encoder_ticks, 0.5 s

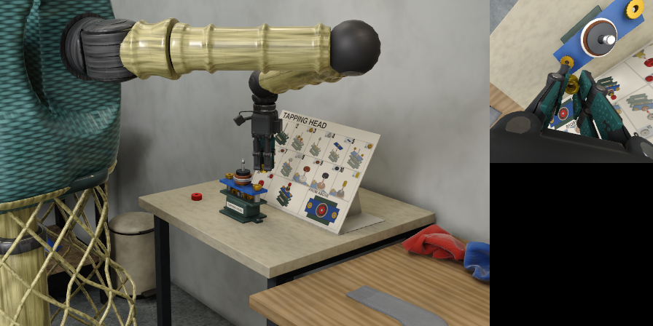R joints 97 60 66 129 -100 -74 134, 552 -236 174, 0 -1 -100, 90 45 0, 17. Torso joints 832. Base. Camera -811 -1478 708, 69 67 -28, 70 -72 1
3148,2725,2794,3516,915,1208,3570,17,832,0,0,2048

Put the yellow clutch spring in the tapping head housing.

3188,2656,2825,3526,978,1182,3634,1,832,0,0,2048
